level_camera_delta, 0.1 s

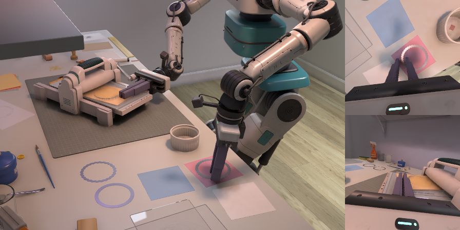R -154 622 1319, -63 2 -77, -77 -1 63, 3. L 123 679 956, -14 99 0, 2 0 100, 22. Camera 698, 1 47 88, 100 -1 0

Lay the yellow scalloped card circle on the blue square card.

R501505501503500497503 L499471499500500500500
